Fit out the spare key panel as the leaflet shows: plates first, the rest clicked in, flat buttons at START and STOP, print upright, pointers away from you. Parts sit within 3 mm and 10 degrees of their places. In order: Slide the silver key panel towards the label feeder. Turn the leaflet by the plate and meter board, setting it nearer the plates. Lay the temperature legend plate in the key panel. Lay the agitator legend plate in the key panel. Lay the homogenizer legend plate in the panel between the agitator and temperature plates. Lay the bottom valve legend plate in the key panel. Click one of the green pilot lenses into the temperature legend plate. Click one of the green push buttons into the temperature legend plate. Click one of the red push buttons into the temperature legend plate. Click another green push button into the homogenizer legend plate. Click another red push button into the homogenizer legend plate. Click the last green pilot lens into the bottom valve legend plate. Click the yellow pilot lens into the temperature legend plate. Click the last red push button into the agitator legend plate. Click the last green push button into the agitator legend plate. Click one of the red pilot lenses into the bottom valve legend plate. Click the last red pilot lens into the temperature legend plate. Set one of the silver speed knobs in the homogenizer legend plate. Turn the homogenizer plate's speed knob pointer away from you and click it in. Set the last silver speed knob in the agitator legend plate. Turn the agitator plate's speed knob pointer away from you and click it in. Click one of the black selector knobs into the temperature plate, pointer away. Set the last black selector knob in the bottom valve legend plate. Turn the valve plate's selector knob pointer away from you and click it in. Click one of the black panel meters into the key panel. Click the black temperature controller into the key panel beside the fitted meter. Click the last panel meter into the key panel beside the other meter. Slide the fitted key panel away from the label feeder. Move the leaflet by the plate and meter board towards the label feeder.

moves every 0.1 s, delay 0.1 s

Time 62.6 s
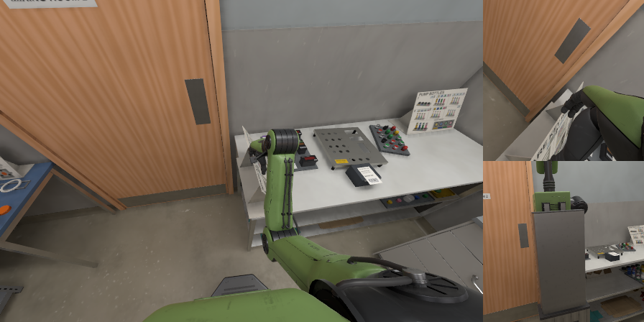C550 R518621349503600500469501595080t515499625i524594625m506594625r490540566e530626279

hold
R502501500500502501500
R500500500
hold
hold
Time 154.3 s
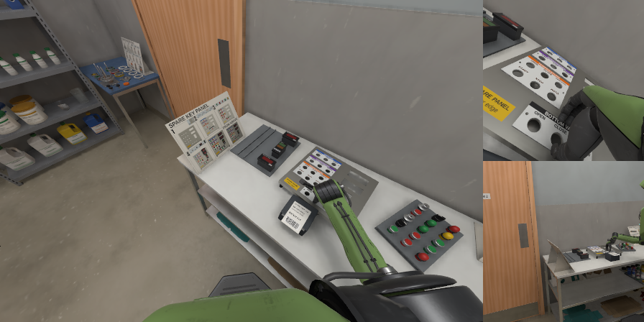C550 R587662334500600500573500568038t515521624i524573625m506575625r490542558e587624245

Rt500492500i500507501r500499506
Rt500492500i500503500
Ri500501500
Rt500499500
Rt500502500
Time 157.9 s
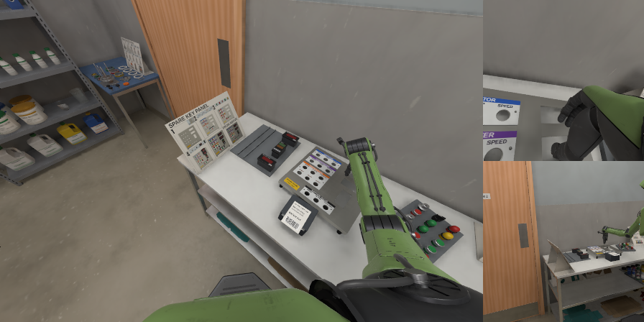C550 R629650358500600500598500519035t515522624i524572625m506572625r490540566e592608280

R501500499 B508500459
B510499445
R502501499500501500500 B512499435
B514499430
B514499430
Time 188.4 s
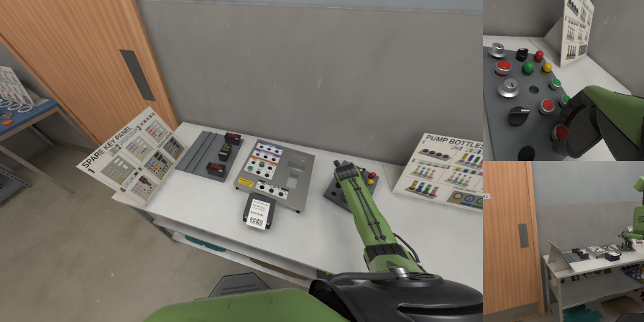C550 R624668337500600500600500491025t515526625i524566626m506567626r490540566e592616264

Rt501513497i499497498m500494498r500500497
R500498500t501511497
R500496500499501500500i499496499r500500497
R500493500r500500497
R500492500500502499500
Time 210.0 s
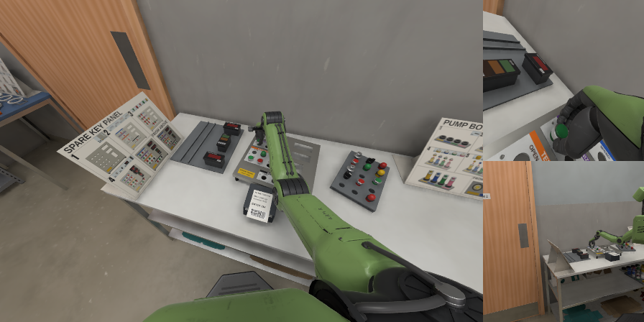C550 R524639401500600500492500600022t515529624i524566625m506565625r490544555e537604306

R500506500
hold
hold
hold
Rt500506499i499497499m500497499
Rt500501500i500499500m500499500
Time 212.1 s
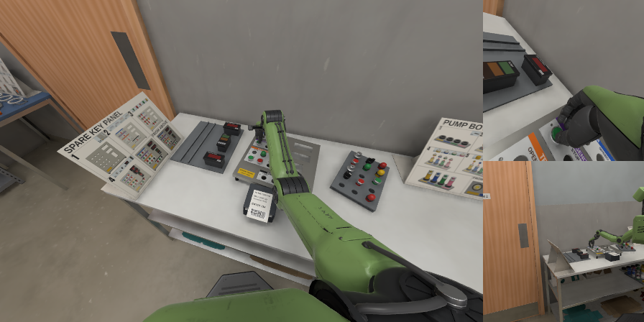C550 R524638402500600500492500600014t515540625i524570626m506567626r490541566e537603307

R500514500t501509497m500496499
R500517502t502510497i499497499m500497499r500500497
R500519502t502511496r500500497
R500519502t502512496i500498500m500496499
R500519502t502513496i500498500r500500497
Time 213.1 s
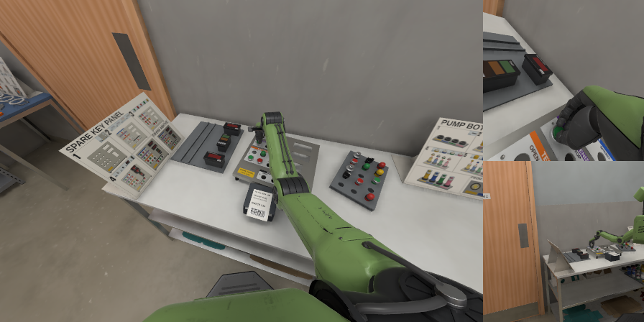C549 R524639403500600501492499600006t514541624i523562624m506563624r490542558e537603308

hold
R500523503m500495498r500501499
hold
hold
R500510503
R500497503
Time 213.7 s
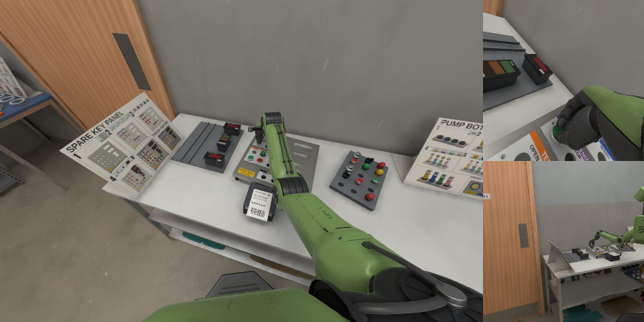C549 R524639403500600500492500600006t514542624i523561624m506564625r490543556e537603309

R500487503
R501477502501501500500t502512496
R511470499501505501500t501502498i500503500m500501499r500499502
R523473495500510502500t499481503i500508501m500509501r500499505
R535481493499514503500t499471504i501511501m500513502r500498509
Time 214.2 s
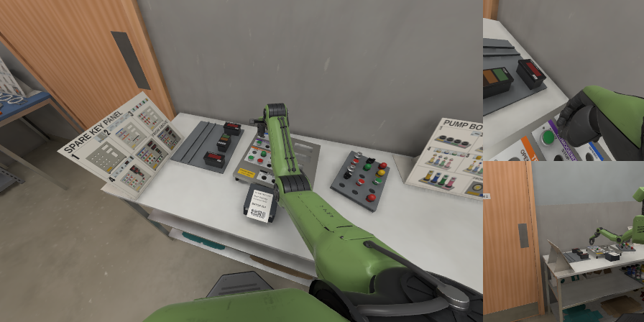C550 R528629401499600500496500600000t516549621i523563624m506561623r490542557e538602308

R542489490498517503500t499475503m500511502r500498508
R545495486498518503500r500499505
R545498484498519502500
R544502482498519502500r500500501
R543504481498519502500
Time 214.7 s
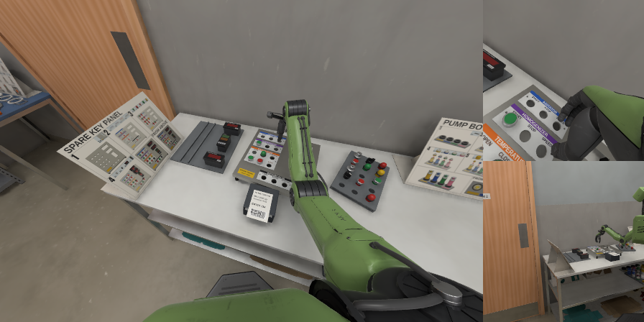C550 R549625395493600498528504596037t515521625i524573625m506573625r490540566e549605305

R543506480498518501500
R543506479498518501500
R542506478498519501500
R541507478498519500500
R540507478498519500500
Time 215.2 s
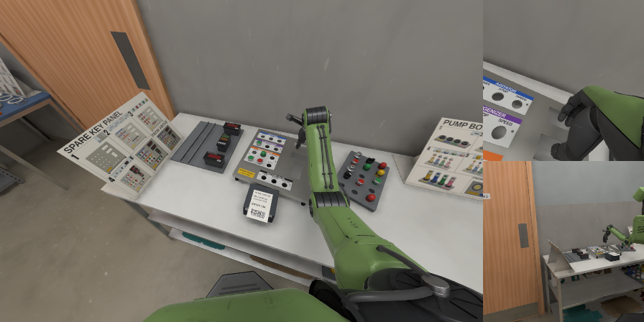C550 R571628384490600498559507581037t515521625i524573625m506573625r490540566e563609298

R539505478499519499500
R539504478499519499500
R538504479499519499500
R537503480499519499500
R537502480499519499500
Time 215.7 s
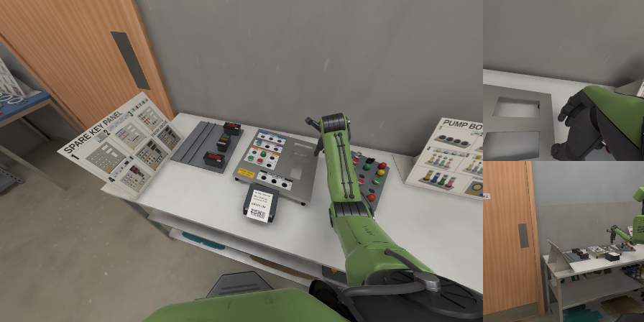C550 R593631372491600500585508552037t515521625i524573625m506573625r490540566e578610290

R536501480499518498500
R535502480499518498500
R535502480499519498500
R534502481499519498500
R533503480499519498500
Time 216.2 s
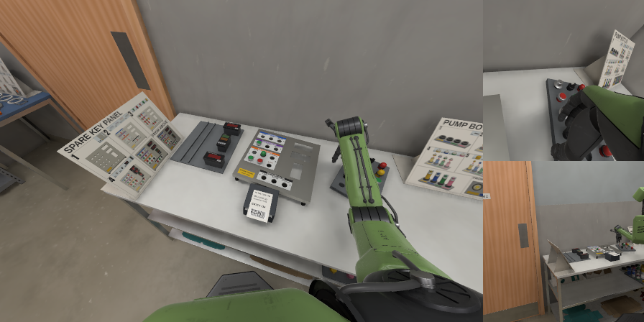C550 R610631363493600501597506524037t515521625i524573625m506573625r490540566e586608286

R533504480499519498500
R532505479499518497500
R531506479499517497500
R527508480499516497500
R523511482498514498500
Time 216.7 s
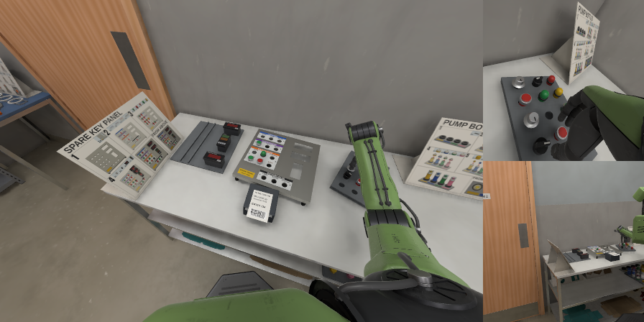C550 R628635351498600501599502488037t515521625i524573625m506573625r490540566e595604282

R517514486498510499500
R511515491499506499500
R505510495
hold
hold
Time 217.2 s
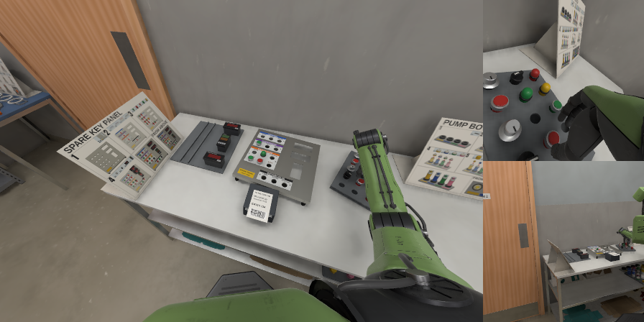C550 R633640347500600500598500478037t515521625i524573625m506573625r490540566e596604280

hold
R500508500500499500500
R500515500500497500500
R500518499500497500500
R500515500500497500500t500505500i500496500m500496500
R499511500t500506500m500495500
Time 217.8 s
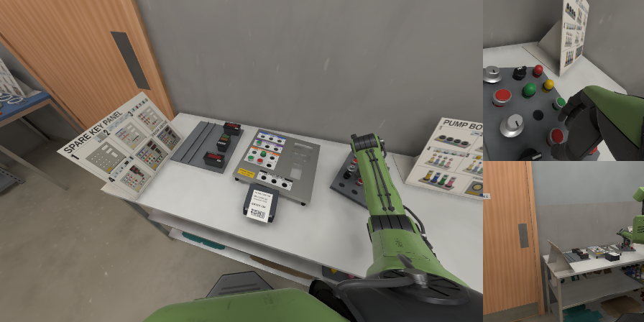C550 R633645347500600500598500481037t515521625i524573625m506573625r490540566e595605279

R499506500500499500500i500496500m500495500
Rt500505500i500496500m500495500
Rt500505500i500496500m500495500
R500500500t500505500i500496500m500495500
Rt500500499i500495500m500500499
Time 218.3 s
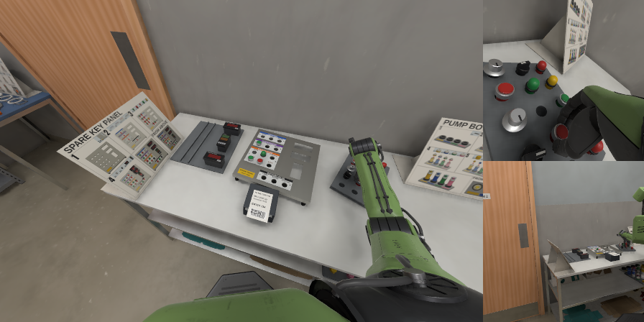C550 R633648347500600500599500483025t515527625i524567625m506567626r490540566e595606278

Rt501506498i499498499m500497498r500500499
Rt501512497i499497499m500495498r500500497
hold
R499498500i499496499r500500497
R499496500m499494498r500500497
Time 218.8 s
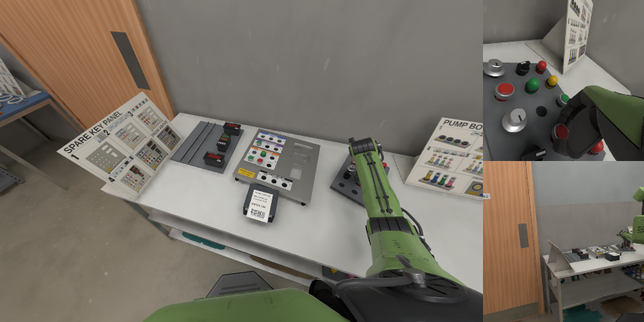C550 R633648347500600500598500483022t515529624i524566625m507566625r490540563e595606278

R500493500
R500491500500501500500r500500497
R500489500500502500500
R500487500r500501497
R500483500500502499500
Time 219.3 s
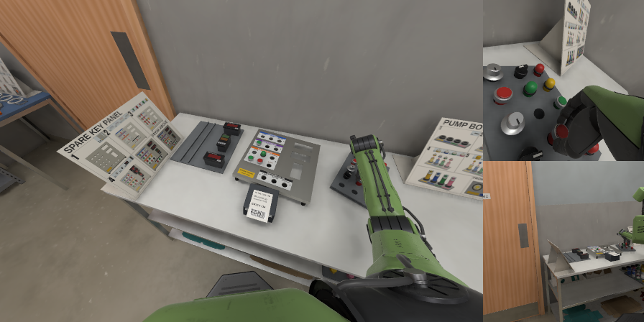C550 R633645347500600499598500481022t515529624i523566625m506566625r490540560e595605279

R499478501
R492474507501496500500r500501498
R483473514501490501500
R475476519501485502500
R470481521501482502500t500510497r500501499
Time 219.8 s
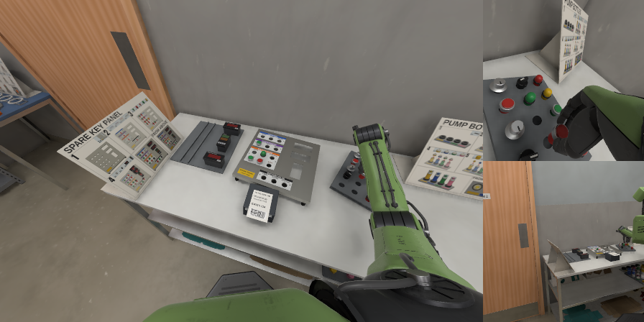C550 R629632351500600501599501489022t515529624i523566625m506566625r490542556e595603282

R468486521501481502500
R467489520501481502500
R467491519501481502500
R465493519501481502500
R465494519500481502500
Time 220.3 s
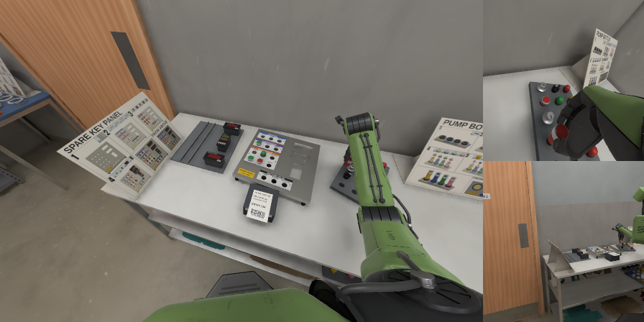C550 R612625361496600501597504523022t515529624i523566625m506566625r490543555e588606286

R464495518500481501500
R463497518500481501500
R463498518500481501500
R462498519500481501500
R461498520501481501500t499509498
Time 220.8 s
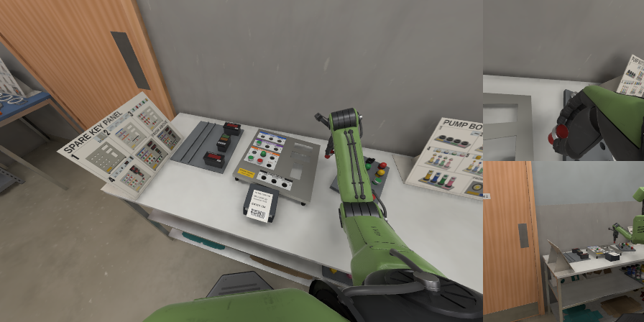C550 R595624369494600499585506553022t515529624i523566625m506566625r490543555e580608290

R461498520501481501500
R461498521500481501500
R461498522500481500500
R461497523501481500500
R461498522502481499500t501510497
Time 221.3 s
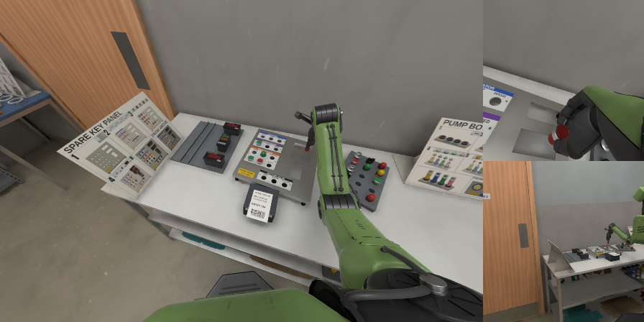C550 R575623380493600497561506579022t514529624i523566625m506566625r490543555e568609297

R460499522502481499500
R458501520502481499500t501511497i500495499
R457503519502481498500
R457506517502481498500
R458510514502482498500
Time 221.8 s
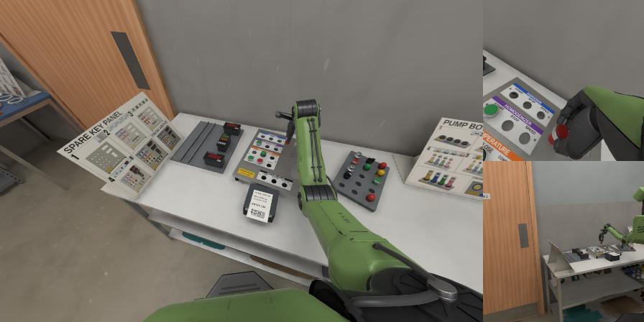C550 R552623392497600498527503596022t514529624i524566625m506566625r490543555e551606304

R461514511501484498500
R466517508501487498500
R476518504501491499500t501512497
R485518501500495500500
R492511500500497500500i499495498
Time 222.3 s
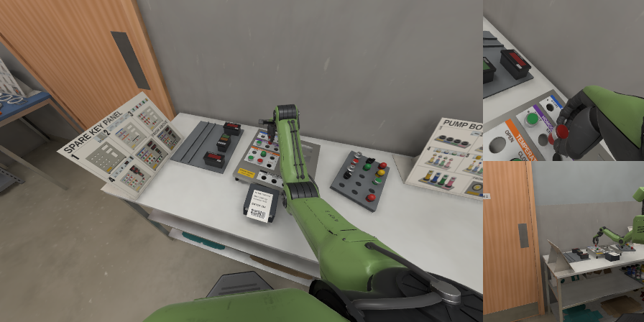C550 R536630397500600499504501600022t514529624i524566625m506566625r490543555e543606304

R497504500m500493497
hold
R500500500
hold
R501501500501501500500
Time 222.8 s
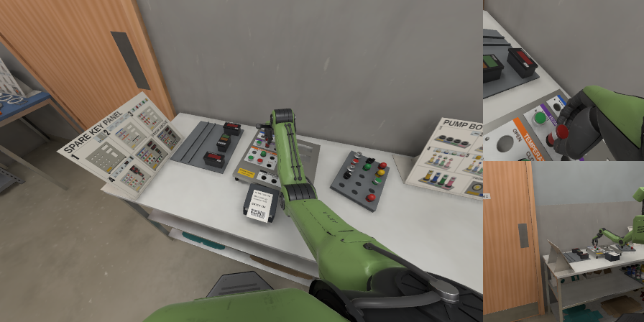C550 R534633397500600499501501600022t514529624i524566625m506566625r490543555e542607304

R502503501
R501504500
R500505500
R500506500
R500506500
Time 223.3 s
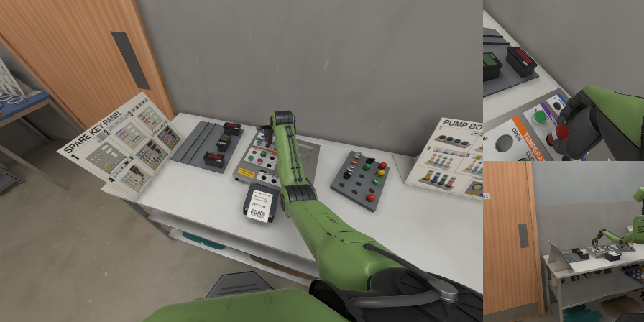C550 R535635397500600500502500600022t514529624i524566625m506566625r490543555e542608303

R500506499
R500506500
R500506500
R499505500500500500500
R499505500
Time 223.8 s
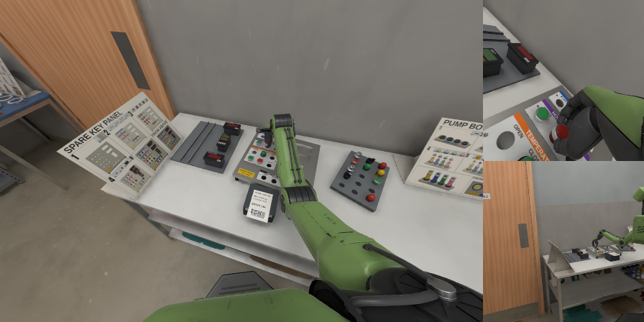C550 R535638397500600500502500600022t514529624i524566625m506566625r490543555e543609302

R499505500
R500505500
R500504500
Rt502512497m500494498
hold
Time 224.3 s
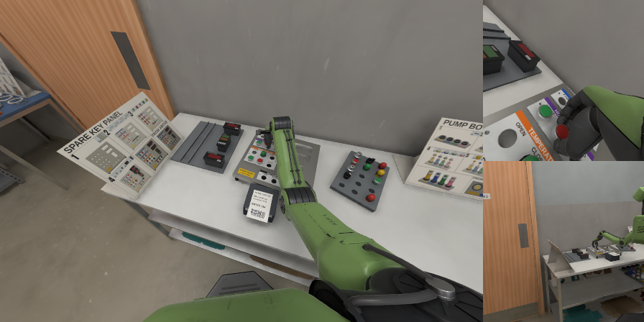C550 R535641397500600500502500600022t514529624i524565625m506566625r490543555e542609302

hold
Rt501506499i500497500m500497500
R500499500t499500500i500499500m499500500
Rt499499500i500501500m500501500
R500498500t500498500i500503500m500503500
